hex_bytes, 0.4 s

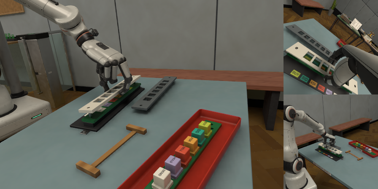R -125 260 733, 0 100 0, 91 0 -41, 51, tips 21 28 177, 34 100 178, 9 100 178, -14 61 79, -31 59 72. Base. Camera 1182, -3 37 93, 100 9 0

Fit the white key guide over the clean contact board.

803801852800800800BC6800800800800800800800800800800800800800800800800800800
